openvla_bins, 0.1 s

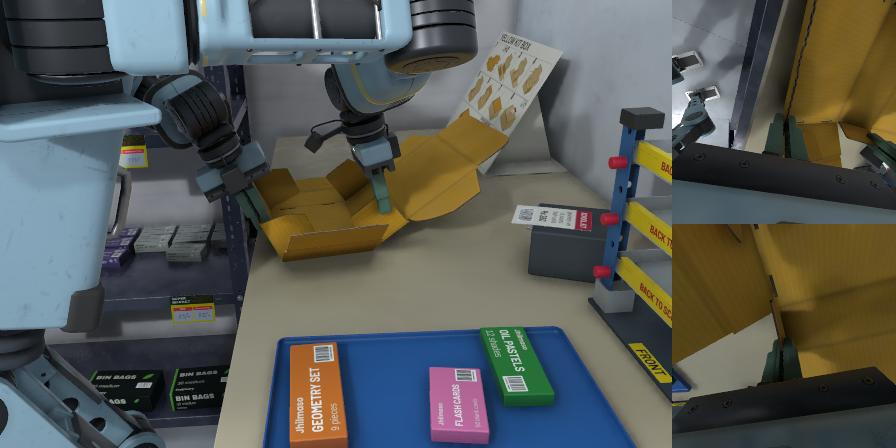R 79 -32 1004, 25 88 41, -17 -38 91, 2. L -126 -7 1012, 41 81 42, 89 -45 -3, 5. Base. Camera 454, -5 -92 -40

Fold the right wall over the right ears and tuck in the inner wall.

128 128 128 128 128 128 0 128 128 128 128 128 128 63 128 128 128
